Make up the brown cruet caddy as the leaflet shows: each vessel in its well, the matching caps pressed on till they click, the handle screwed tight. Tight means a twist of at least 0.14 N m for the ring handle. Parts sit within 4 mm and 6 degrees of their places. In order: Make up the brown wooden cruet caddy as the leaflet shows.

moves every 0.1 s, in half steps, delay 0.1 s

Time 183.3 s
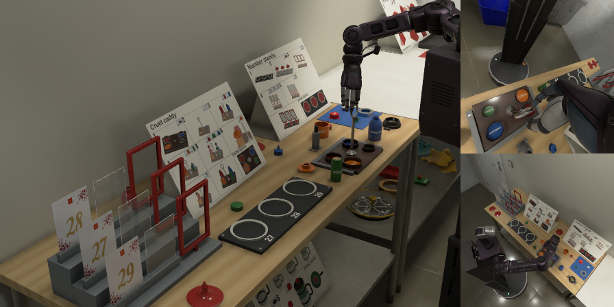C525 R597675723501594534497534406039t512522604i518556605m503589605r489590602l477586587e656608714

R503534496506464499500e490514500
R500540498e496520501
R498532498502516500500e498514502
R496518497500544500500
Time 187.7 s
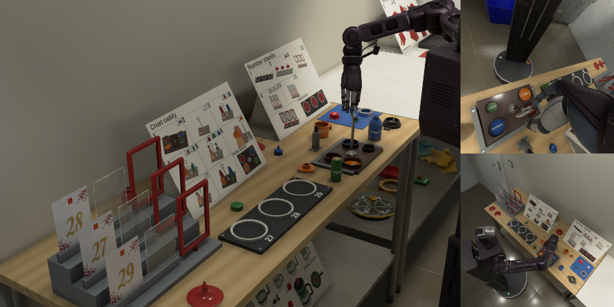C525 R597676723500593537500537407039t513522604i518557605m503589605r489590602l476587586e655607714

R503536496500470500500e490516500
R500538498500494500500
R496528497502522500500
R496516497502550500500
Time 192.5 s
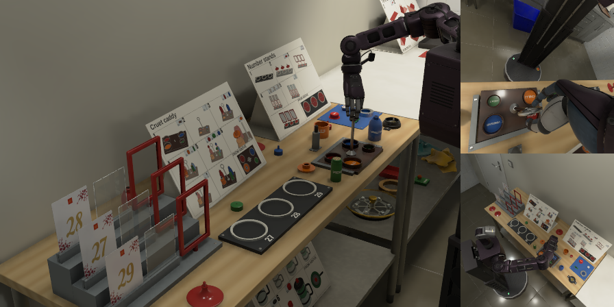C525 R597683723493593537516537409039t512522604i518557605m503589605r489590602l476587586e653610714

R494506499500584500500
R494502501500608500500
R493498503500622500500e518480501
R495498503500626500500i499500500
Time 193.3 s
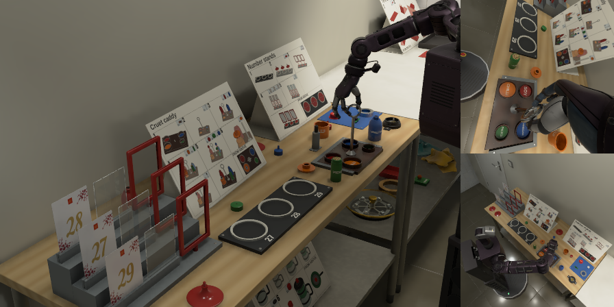C525 R597684724537593509410538478039t512521604i517557605m503589605r489590602l476587586e660608715

R502498502500628500500t502500500e520498502
R504498503500626500500e512502502
R506498501500626500500i501500499
R506498499502626500500e496496499
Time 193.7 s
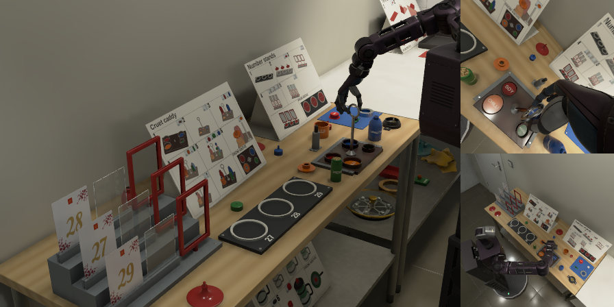C525 R598684725530592477426538556039t512521604i517557605m503589605r489590602l476587586e663608715

R507498497502626500500
R505500497500624500500
R503498496500600500500i500500501
R503498496500574498500
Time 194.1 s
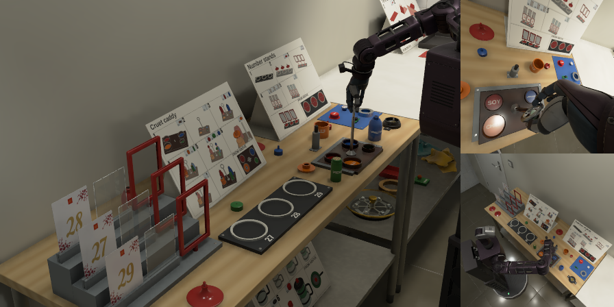C525 R598684724502593462494538592039t512521604i518557604m503589605r489590602l476587586e662607715

R501498496500540498500t501501500i499500501
R499500496
hold
hold
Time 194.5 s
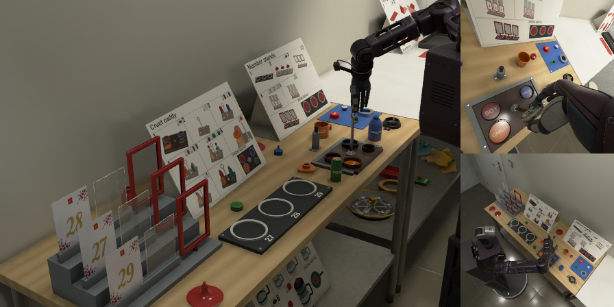C525 R598684724493593463517537591039t512521604i517557606m503589605r489590602l476587586e660607714

Ri500500499
hold
Rt502500500
R497498495
hold
Rt503500500
hold
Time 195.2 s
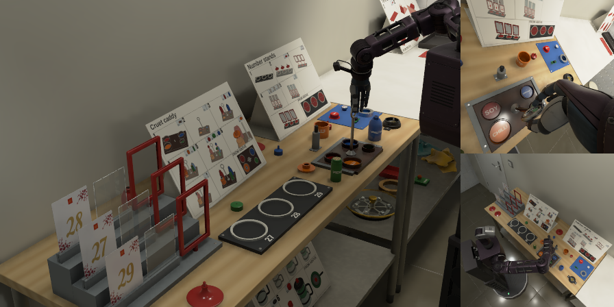C525 R598684724493593463517537591039t512522604i517557605m503589605r489590602l476587586e659607714

hold
R496496497500484500500
R496490497500462500500
R494482499500430500500e516492501
R494474499500404500500t501500500i500500501e522488500
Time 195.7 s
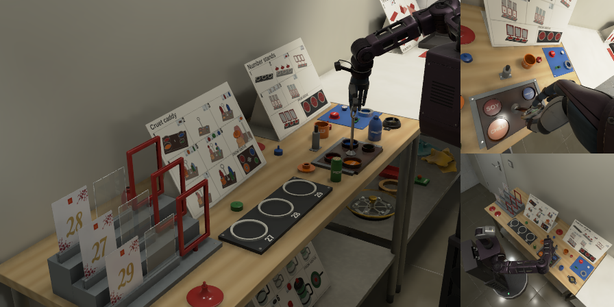C525 R598683724500593462501538593039t513521604i517557605m503589605r489590602l476587586e660607715

R492468499500390500500t499501500e528492501
R495468495500388500500e524500502
R493472495500386500500t499500500e518508503
R495480495500386500500e511514504
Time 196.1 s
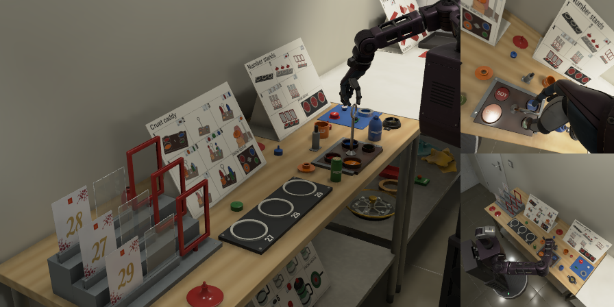C525 R597677724526593473436538567038t513522604i517557606m503589605r489590602l476587586e665605715

R495488493500386500500e503520505
R496496491500388500500e499524504
R498500489500386500500e495528503
R497500491500386500500e487526502
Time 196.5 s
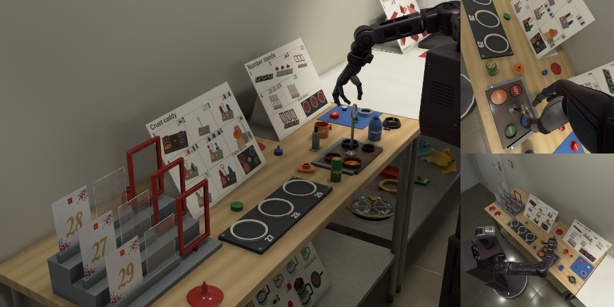C525 R597675724538593500407538500039t513522604i517557606m503589605r489590602l476587586e665609715

R499498492500386500500e482524501
R502498490500384500500e476518500
R502500490500384500500e470492495
R504500491500386500500e465466490
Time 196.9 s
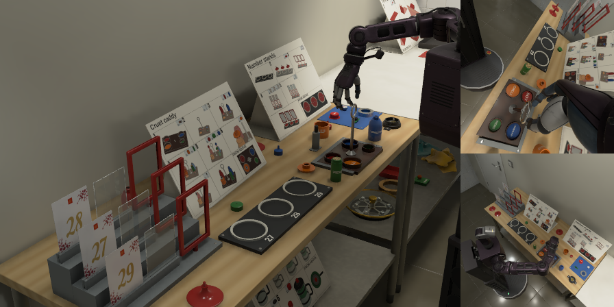C525 R597675724526593527436537433039t513522604i517557606m503589605r489590602l476587586e662614716

R503500492502388500500e466462488
R505504493502392500500e468470488
R505514497500414500500e475486491
R502524498500440500500
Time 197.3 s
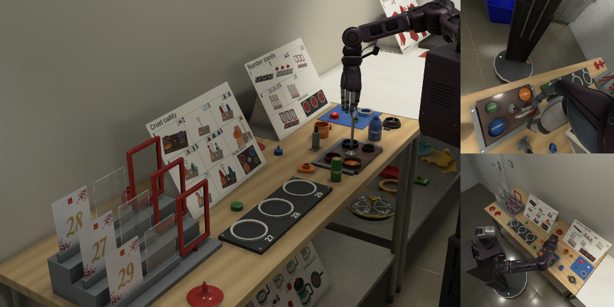C525 R597676723499593538501538407039t513522604i517557606m503589605r489590602l476587586e655608714

R500536498500470500500
R499538496500494500500
R498530498500522500500
R496514499502550500500
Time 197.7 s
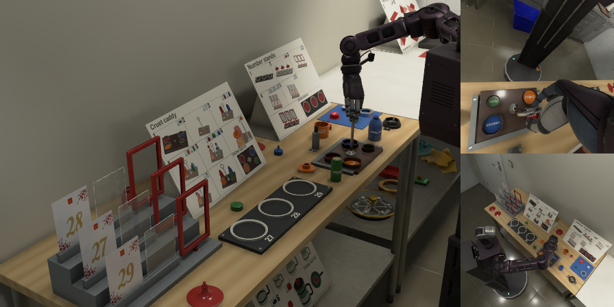C525 R597683723493593536516537408039t513522604i517557606m503589605r489590602l476587586e653610713

R496506499500584500500
R496500499500608500500
R495498503500622500500e520480502
R495498503500624500500i500501499
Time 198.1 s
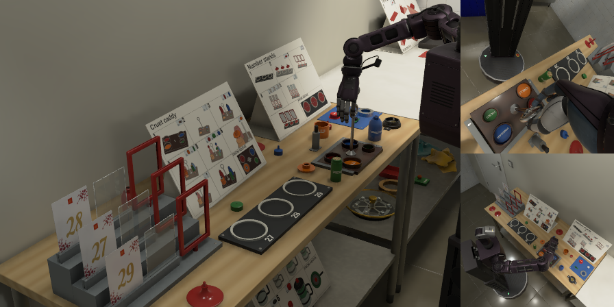C525 R597684724516593534460537416039t512522604i518556606m503589605r489590602l476587586e655612714

R495498505500626500500e522484502
R499500504500624500500e528498505
R501498504500624500500e526500505
R501498504500626500500i500500501e524496502
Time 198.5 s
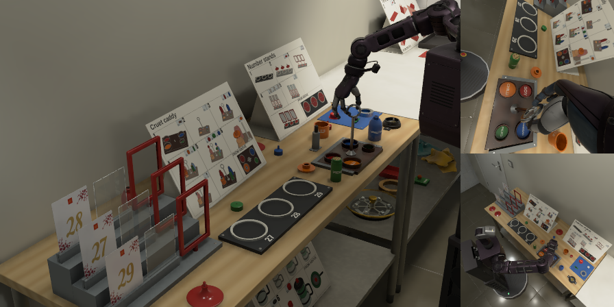C525 R597685724537593509410538478039t512521604i518557605m503589605r489590602l476587586e659608715

R502498502502626500500e516494501
R504498503502626500500i500499501e510500502
R506498501500626500500i500499501
R506500499500626500500t502500500
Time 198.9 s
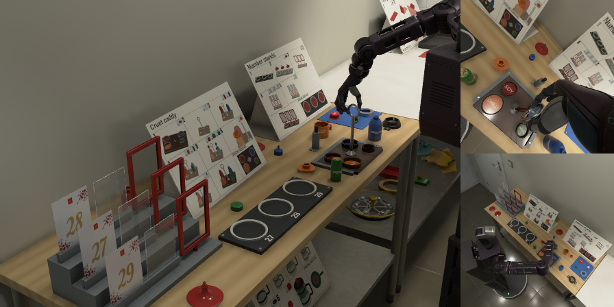C525 R598684725530593477426538556039t511521604i518557606m503589605r489590602l476587586e663607715

R507498497500628500500e492498499
R507498497502622500500t503500500i499500499
R505500497500600498500
R503498494500572498500
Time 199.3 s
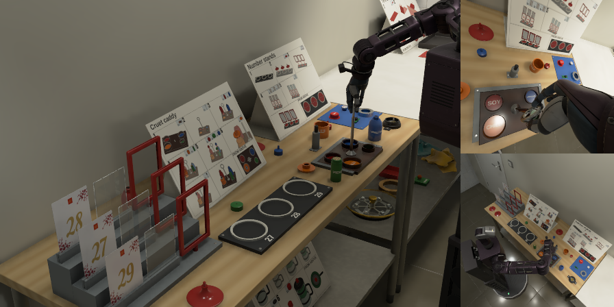C525 R598684725502593463494537593039t512521604i517556606m503589605r489590602l476587586e662607715

R501498494500540498500i501502499
hold
Ri501501500
R498498498500500500500i500500501
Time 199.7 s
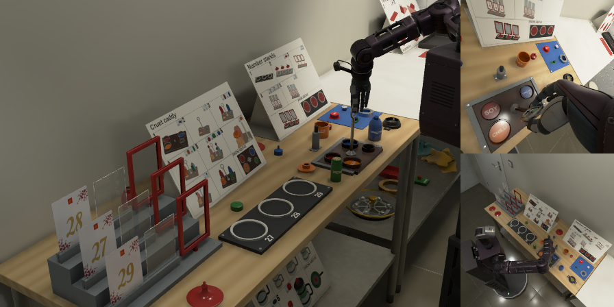C525 R599684724493593463517537591039t512521604i518557605m503589605r489590602l476587586e660607714

R498498498500498500500t501500500
R496496497500484500500
R494490497500462500500
R492480497500430500500t500501500e516492501
R492472497500404500500e524488500
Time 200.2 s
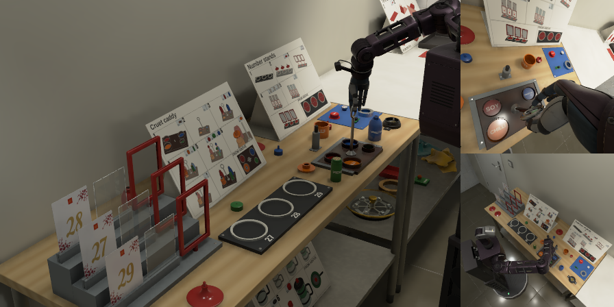C525 R598683724500593462500538593039t512521604i518557606m503589605r489590602l476587586e660607715

R492470497500390500500e522496502
R494470497500388500500e524500502
R495474495500388500500
R495478493500386500500
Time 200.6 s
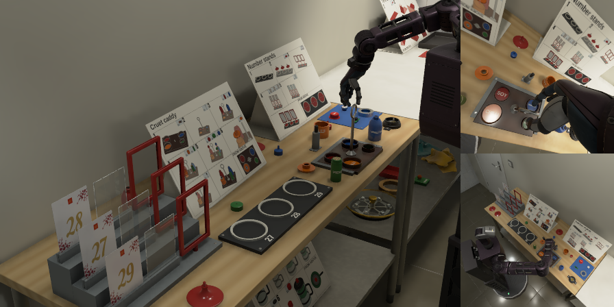C525 R597677725526593473436538567038t512522604i518557606m503589605r489590602l476587586e665606715

R493488493500386500500
R495494493500386500500e495522503
R497500491500388500500
R498500489500386500500
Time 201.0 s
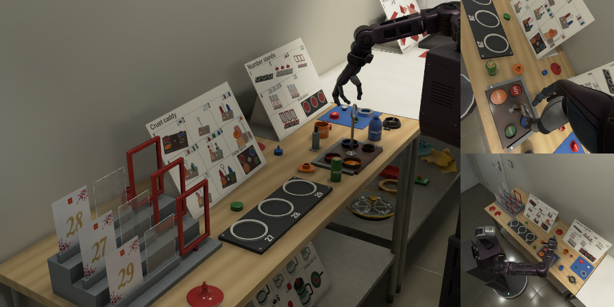C525 R597675724538593500407538500038t512522604i518557606m503589605r489590602l476587586e666610716

R500500490500386500500
R502498490500384500500e478510498
R502500490502386500500e469484494
R504498491502386500500e467464490
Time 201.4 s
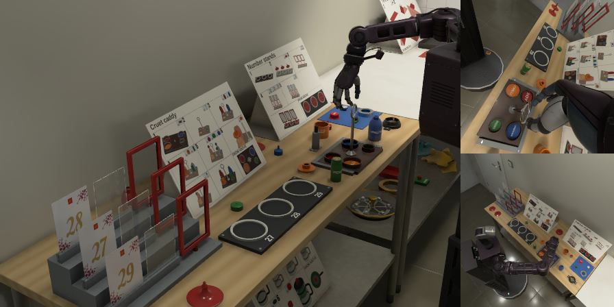C525 R597675724526593526435537433038t512522604i518557606m503589605r489590602l476587586e662614716

R503500492500386500500e464464487
R505504495500390500500e466470488
R503514496500414500500
R503524496500442500500e484506497
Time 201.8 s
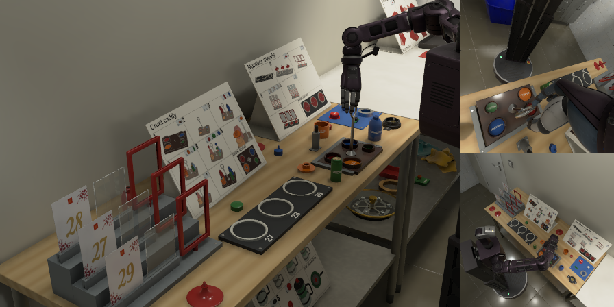C525 R597676723499593537501537407038t512522604i518557606m503589605r489590602l476587586e655608714

R503536496500472500500e490516500
R500538498500494500500
R498530498500522500500
R496516499502548500500
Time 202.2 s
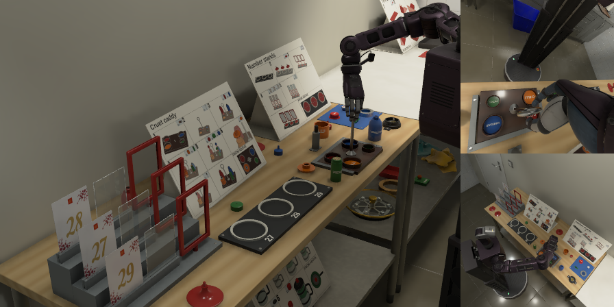C525 R597683723493593536516537408038t512522604i518557606m503589605r489590602l476587586e652610713

R494504499502582500500
R494500501500610500500
R493498503500622500500e520482502
R495498503500624500500
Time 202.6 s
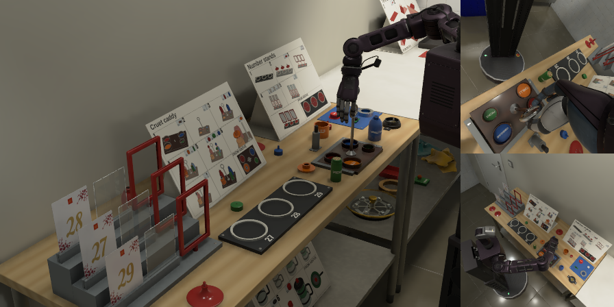C525 R597685724516593534459537417038t512522604i518557606m503589605r489590602l476587586e655611714

R495498503500624500500t501500500i499499499e524484502
R499498504500624500500i498499499e530498505
R501498504500626500500e528500505
R501498504500628500500e524496502
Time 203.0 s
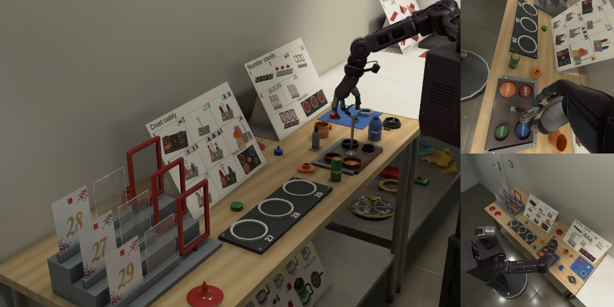C525 R597685724537592509410538478038t512522604i517556605m503589605r489590602l476587586e659608715

R502498502502626500500t502500500e516494501
R504498503502626500500i502500501e514496501
R506498501500624502500i503500501
R506498499500626500500e498498500
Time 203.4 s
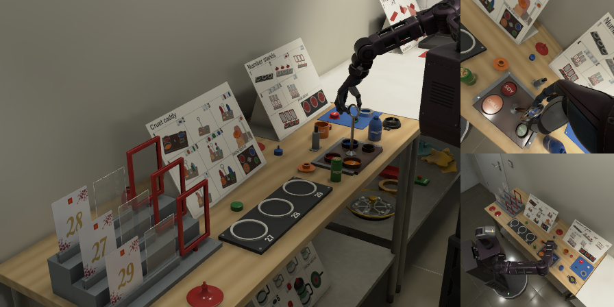C525 R598685725530593477426538556038t512522604i517556605m503589605r489590602l476587586e663607715

R507498497500626500500i501500500
R505500497500622498500t503500500i499500500
R503498494500600498500
R501498494500574498500
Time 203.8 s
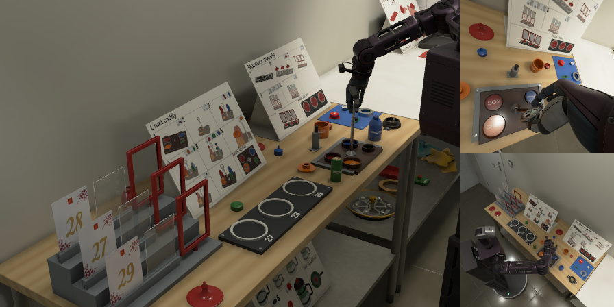C525 R598685725502593462494538592038t512522604i519556606m503589605r489590602l476587586e662607715

R501498494500540500500
hold
R499500496500502498500
Rt501500500
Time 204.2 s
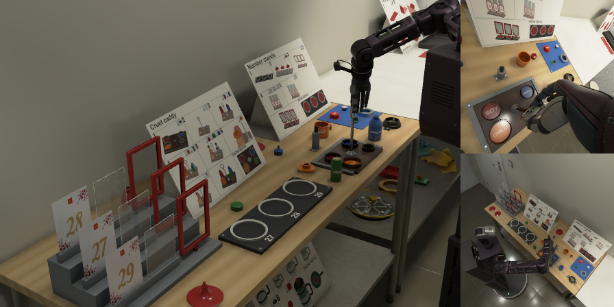C525 R598684724492593463517538591038t513522604i518557606m503589605r489590602l476587586e660607714

hold
R498498498500498500500
R498494498500482500500t501500500
R496490497500462500500
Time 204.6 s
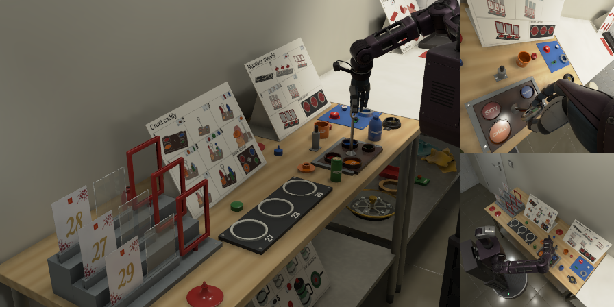C525 R598684724494593463516538591038t512523604i518557606m503589605r489590602l476587586e659607714

R494480497500430500500t500500501
R492472499500404500500e526490501
R494468499500390500500t501500500e524490500
R494470497500388500500e522498502
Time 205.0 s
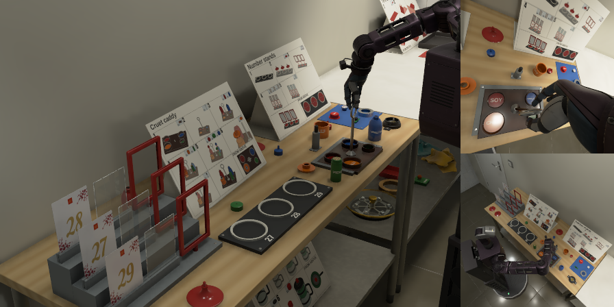C525 R598680725514593465467538586038t512522605i518557606m503589605r489590602l476587586e663606715

R493474495500386500500e518508503
R493480493500386500500e509514504
R496488491500386500500e508518503
R497494491500386500500e499524504
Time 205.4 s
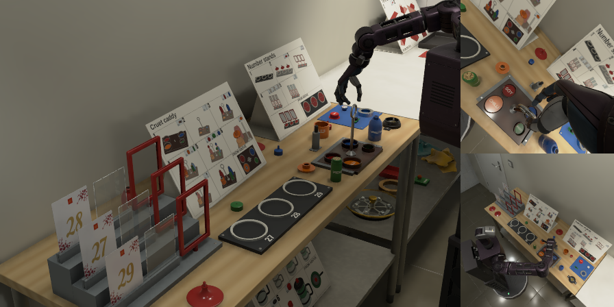C525 R597676724535593485415538536038t513522604i518557606m503589605r489590602l476587586e666607715

R497500491500386500500e493526503
R497500491500384500500
R500498490500386500500
R502500490500388500500e482516499
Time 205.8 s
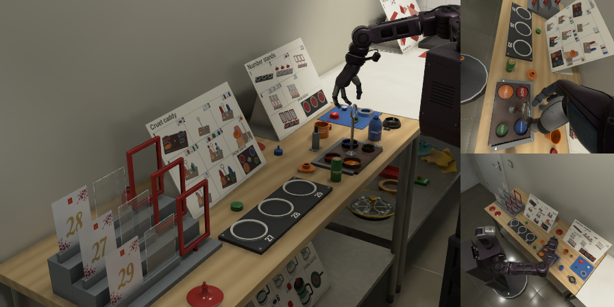C525 R597675724535593515415538463038t513522604i518557606m503589605r489590602l476587586e664612716

R502500490500386500500e469488494
R503500492502384500500e461468491
R503500492502386500500e466462488
R505504493500392500500e468470488
